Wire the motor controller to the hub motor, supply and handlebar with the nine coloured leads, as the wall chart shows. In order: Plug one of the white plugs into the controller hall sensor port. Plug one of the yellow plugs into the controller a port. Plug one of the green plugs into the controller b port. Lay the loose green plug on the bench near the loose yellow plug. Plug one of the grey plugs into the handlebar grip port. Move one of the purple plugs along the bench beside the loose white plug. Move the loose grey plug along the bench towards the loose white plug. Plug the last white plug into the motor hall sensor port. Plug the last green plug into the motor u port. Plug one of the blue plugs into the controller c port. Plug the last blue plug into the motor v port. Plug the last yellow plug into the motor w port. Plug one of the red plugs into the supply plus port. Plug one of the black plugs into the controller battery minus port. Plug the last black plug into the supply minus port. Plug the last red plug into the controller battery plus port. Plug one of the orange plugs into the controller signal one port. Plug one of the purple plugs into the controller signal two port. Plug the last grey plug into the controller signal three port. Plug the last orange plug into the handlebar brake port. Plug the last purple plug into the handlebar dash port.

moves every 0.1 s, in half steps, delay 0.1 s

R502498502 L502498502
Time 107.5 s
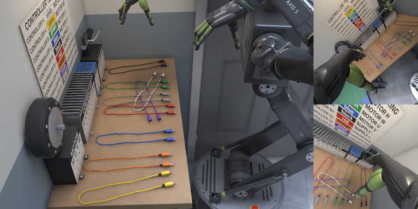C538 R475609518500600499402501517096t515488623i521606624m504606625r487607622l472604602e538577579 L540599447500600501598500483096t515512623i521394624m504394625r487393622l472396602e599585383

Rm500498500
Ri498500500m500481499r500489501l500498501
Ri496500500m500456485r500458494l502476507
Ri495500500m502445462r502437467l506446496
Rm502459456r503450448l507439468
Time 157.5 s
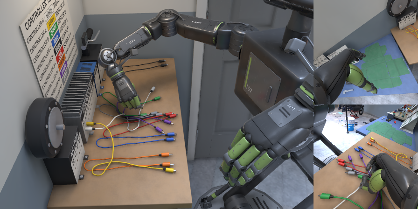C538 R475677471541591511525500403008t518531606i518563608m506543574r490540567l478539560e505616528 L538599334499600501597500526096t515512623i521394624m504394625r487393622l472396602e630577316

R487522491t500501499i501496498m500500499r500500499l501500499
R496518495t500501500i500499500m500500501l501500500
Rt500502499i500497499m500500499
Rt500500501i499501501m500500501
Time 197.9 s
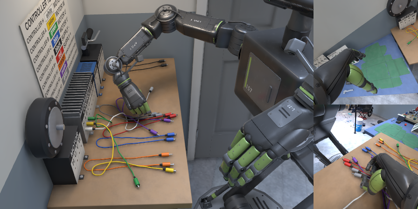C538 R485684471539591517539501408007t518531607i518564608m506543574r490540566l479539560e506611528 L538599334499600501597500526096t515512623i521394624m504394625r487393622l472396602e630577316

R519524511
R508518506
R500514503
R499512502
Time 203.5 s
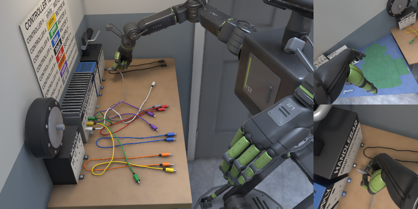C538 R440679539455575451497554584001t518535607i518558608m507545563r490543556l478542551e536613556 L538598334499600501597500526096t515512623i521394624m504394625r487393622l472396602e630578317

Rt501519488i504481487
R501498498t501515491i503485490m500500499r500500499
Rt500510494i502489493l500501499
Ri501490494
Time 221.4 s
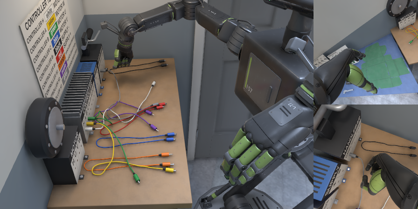C538 R449669522462584462510545589006t517532606i518563608m507543571r490541561l478539556e531608553 L539598334499600501597500526096t515512623i521394624m504394625r487393622l472396602e630577317

R562500392520530499500m500500502r500500502l500500502
R565500391521532498500m500500502r500500502
R565500391521532495500r500500502
R563500390521534495500r500500502l501500502e413464404
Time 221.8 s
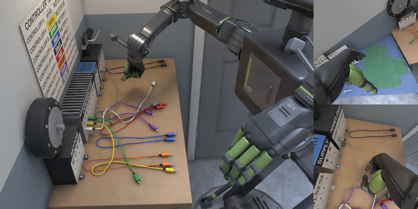C538 R462669499456588484531531590006t517532606i518563608m507543574r490541564l478539558e518602542 L539598334499600501597500526096t515512623i521394624m504394625r487393622l472396602e630577317

R562498392522534493500r500500502e412466381
R562500392522532493500
R563500390520530492500
R564502393519530491500e447480360
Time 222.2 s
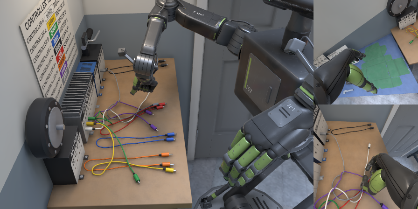C538 R475669477458590509553516583006t517532606i518563608m507543574r490541566l479539560e501597516 L538599334499600501597500526096t515512623i521394624m504394625r487393622l472396602e630577317

R562502395516528492500e464480361
R562504395514524490500e476488361
R557520406511520491500e486504375
R548536421507516493500e492520394
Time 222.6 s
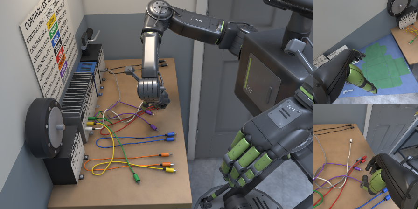C538 R488671455467591526567504574006t517532606i518563608m507543574r490541566l479539560e496595487 L538599333499600501597500526096t515512623i521394624m504394625r487393622l472396602e630577317

R533546450503510495500
R517544476502506497500
R506528492
hold
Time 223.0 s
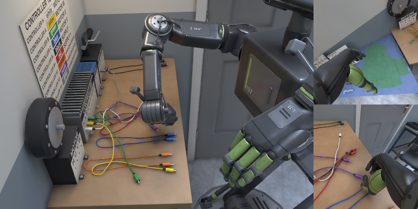C538 R493680448470590531571500570006t517532606i518563608m507543574r490541566l479539560e495601477 L538599334499600501597500526096t515512623i521394624m504394625r487393622l472396602e630577317

hold
hold
R494512513499502502500t501498500i500501499
R485524521499504502500
R483532524498506499500i500501500
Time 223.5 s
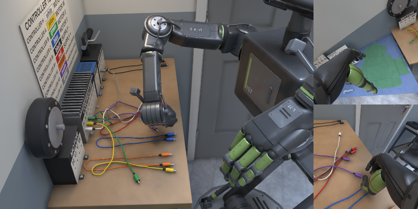C538 R491682449470590531572500569007t517531606i518563608m507543574r490541566l479539560e494602478 L539599333499600501597500526096t515512623i521394624m504394625r487393622l472396602e630577317

R484530523498506499500
R491530516500504500500
R498528506
R502522501
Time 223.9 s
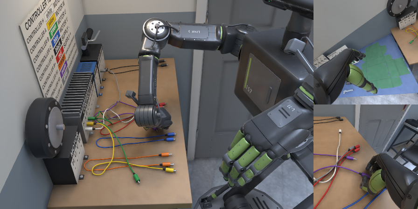C538 R489689453472591531575500567008t518530606i518564608m507543574r490541566l479539560e494607480 L538599334499600501597500526096t515512623i521394624m504394625r487393622l472396602e630578317

R502514501
R502506501
hold
hold
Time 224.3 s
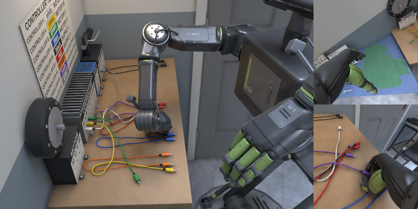C538 R489692453472591531574500567008t518530606i518564608m507543574r490541566l479539560e493608479 L538599334499600501597500526096t515512623i521394624m504394625r487393622l472396602e630577317

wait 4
R502500504
hold
hold
R500498503
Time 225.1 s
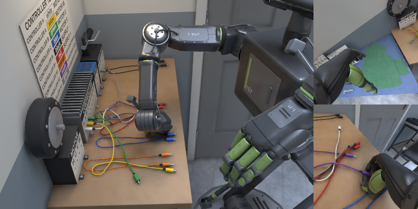C538 R489692453472591531574500567008t518530606i518564608m507543574r490541566l479539560e493608479 L538599334499600501597500526096t515512623i521394624m504394625r487393622l472396602e630577317

hold
Rt500505500i501495500
R500500503
R500502503i501495500
Ri500495500
R502500501t500499499i500497498
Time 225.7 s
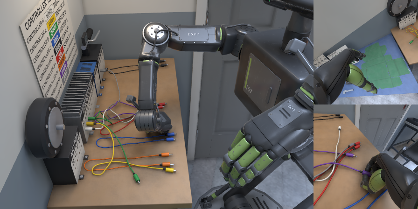C538 R489692453472591531574500567002t518534607i519559609m507543574r490541566l479539560e493609479 L538599334499600501597500526096t515512623i521394624m504394625r487393622l472396602e630577317

Rt500504497i501494496m500500497r500500498l500500498
R502500501t501510494i502491493r500500497
Ri502491495m500500497l501500497
Rt501512495i502489495m500500497r500500497
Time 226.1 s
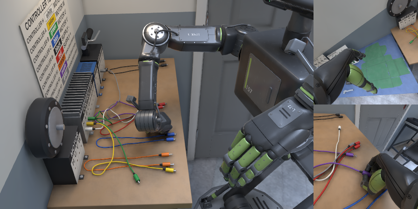C538 R489692453472591531574500567001t518534605i519558607m507543571r490541563l479539558e493609479 L538599334499600501597500526096t515512623i521394624m504394625r487393622l472396602e630577317

Rt500510496i501490496m500500497r500500497l501501498
Rt500506497i501494497m500500497l500500498
Rt500505498i501495498m500500497r500500497l500500498
Rm500500497l500500498
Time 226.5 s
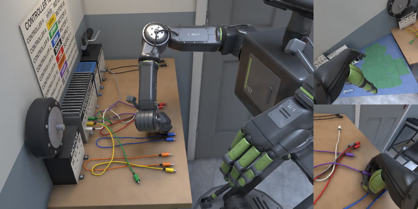C538 R489692453472591531574500567001t518534606i519557608m507543567r490541560l479540555e493609479 L538599334499600501597500526096t515512623i521394624m504394625r487393622l472396602e630577317

R500496503m500500497r500501497l500501498
R500484503500498500500i501495497m500500497l500501498
R502470504500494500500
R501452508500484500500m500501498r500501498l500501498
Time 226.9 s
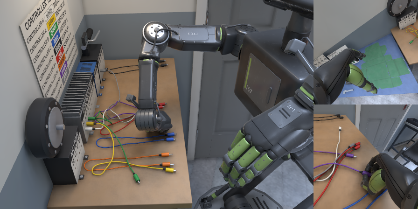C538 R489689453471591531573500568001t518534606i519557608m507543564r490541557l479541552e494607480 L538599334499600501597500526096t515512623i521394624m504394625r487393622l472396602e630577317

R501440516500474500500t501506497i501494497
R498434528500466500500m500501499r499501499
R496436544500460500500
R492450560500454500500
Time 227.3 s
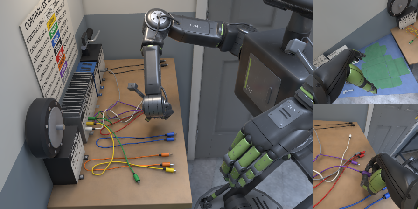C538 R488676458464591522554501584002t518534606i519557608m507545562r490542556l478542551e495596488 L538599333499600501597500526096t515512623i521394624m504394625r487393622l472396602e630577317

R488466572500448500500e521454574
R487482577500446500500r500501500
R489490578502444501500t500508496i501492496
R489496578502444501500t500509495i501491495
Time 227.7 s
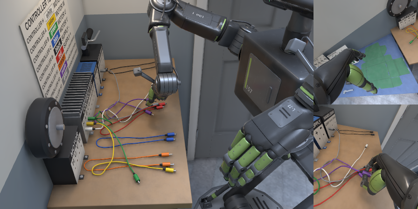C538 R484671474458591506516501599002t518534606i519557608m507545562r490543556l478542551e501588506 L538599334499600501597500526096t515512623i521394624m504394625r487393622l472396602e630578317

R490498574500444500500t501510494i502490494
R489500571500444500500t501511494i502489494e559524630
R489500568500444500500t501512494i502489493e580556650
R488498565500448500500t501513494i503488493e601564645
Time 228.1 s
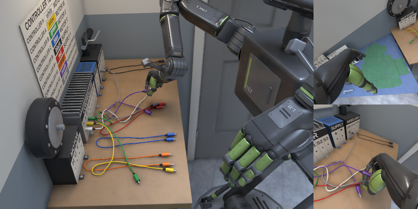C538 R482671488460591488474501597002t518534606i518557608m507545562r490543556l478542551e514593535 L538599334499600501597500526096t515512623i521394624m504394625r487393622l472396602e630578317

R489498561500452503500
R488498555500454503500
R490498549499456502500
R488500548500458500500e642632562
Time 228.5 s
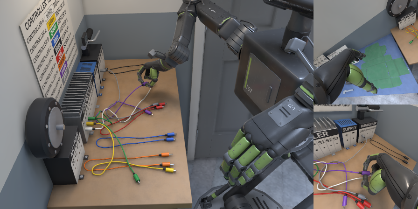C538 R480671500466591475442501582001t516534607i525557608m507545562r490543556l478542551e542613559 L539598334499600501597500526096t515512623i521394624m504394625r487393622l472396602e630578317

R485502556502454501500e644612536
R485504570502448501500t504514492i496488493e639572518
R483510576500444503500e616532506
R483520576499446502500e580510501
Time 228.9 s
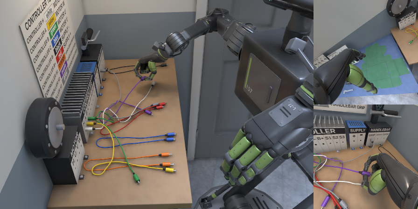C538 R477673513478591464416501555001t518535606i518557609m507545562r490543556l478542551e570630564 L539598334499600501597501526096t515512623i521394624m504394625r487393622l472396602e630578317

R484536564499450502500e544498500
R486552551499454502500e514492500
R488560534500460503500
R492562519500466503500
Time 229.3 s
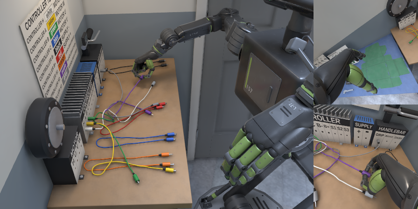C538 R475683525491590458403500523001t518535606i518557609m507545562r490543556l478542551e575628564 L539598334499600501597501526096t515512623i521394624m504394625r487393622l472396602e630578317

R496554509500478500500e475474504
R498540503500490500500e473472503
R498522499502496501500t502512493i502489493
Rt502508496i502492496r500500499
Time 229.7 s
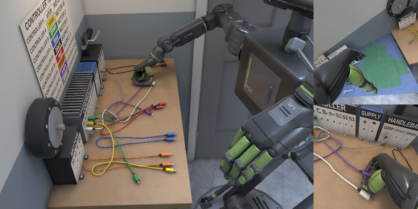C538 R475692526495590458401500512001t519535606i518557609m507545562r490543556l478542551e570623564 L539598334499600501597501526096t515512623i521394624m504394625r487393622l472396602e630578317

R501502498t501506497i501494496
Ri501494497
hold
Rt500505498i501495498
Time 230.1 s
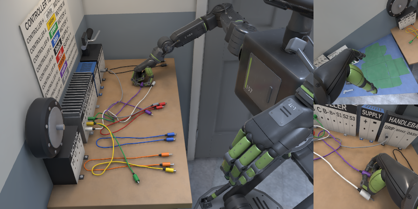C538 R475692526494591458401499512001t519534606i518557608m507545562r490543555l478542551e570623564 L539598334499600501597501526096t515512623i521394624m504394625r487393622l472396602e630578317

R502500501t500502499i500498499
R505498503t500499500i500501500
R505498503t500497500i500503500
R502496501t500495500i499505500
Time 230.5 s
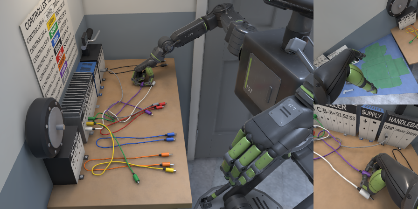C538 R476692527495591458401500512004t519533606i518559609m507545562r490543555l478542551e571624564 L539598334499600501597501526096t515512623i521394624m504394625r487393622l472396602e630578317

R500486500t499491500i499511499m500499504r500499504l500499503
R498472499t499492501i499509499m500499506
R498458499t499496500i500505499m500500506r500498507l501498506
R500450500t499500500m500500506r500499504l500499504
